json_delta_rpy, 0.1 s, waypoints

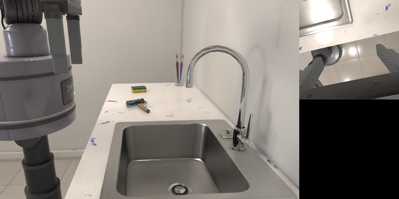R 280 -384 1261, 0 0 -100, 0 -100 0, 110. Camera 421 -885 1331, 5 95 -30, 100 -6 -1

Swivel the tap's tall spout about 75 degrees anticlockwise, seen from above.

{"arm": {"position": {"x": -0.2, "y": 0.0, "z": -26.0}}}
